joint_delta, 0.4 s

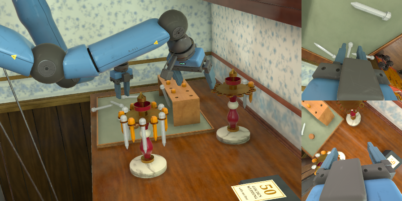R joints -34 52 54 24 -84 -46, 615 254 301, 8 54 -84, 99 -14 0, 94. L joints 78 12 89 -6 -99 -109, 149 650 83, -9 6 -99, -50 -87 -1, 36. Torso joints 781. Base. Camera 897 -709 637, -38 85 -36, 92 38 -8

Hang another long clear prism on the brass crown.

L502498492485512490500 B500500500
